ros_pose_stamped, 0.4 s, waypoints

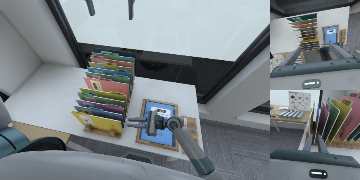R 350 94 147, -2 91 -42, 100 -1 -6, 23. L 539 183 656, 0 0 -100, 0 -100 0, 128. Base. Head 12 54. Camera 126 16 818, 57 12 -82, 20 -98 0
right_pose: {position: {x: 0.3504, y: 0.0935, z: 0.1471}, orientation: {x: -0.610, y: -0.581, z: -0.364, w: 0.398}}
right_gripper: {position: 0.0231}
left_pose: {position: {x: 0.5389, y: 0.1830, z: 0.6562}, orientation: {x: -1.000, y: -0.001, z: 0.001, w: 0.000}}
left_gripper: {position: 0.1280}
base: {forward: 0.0000, left: 0.0000, turn_left: 0.000}
head: {pan: 0.202, tilt: 0.951}

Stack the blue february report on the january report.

right_pose: {position: {x: 0.3544, y: 0.1572, z: 0.1219}, orientation: {x: -0.605, y: -0.588, z: -0.364, w: 0.393}}
left_pose: {position: {x: 0.5383, y: 0.1833, z: 0.6564}, orientation: {x: -1.000, y: -0.001, z: 0.000, w: 0.000}}
base: {forward: 0.0002, left: -0.0001, turn_left: 0.000}
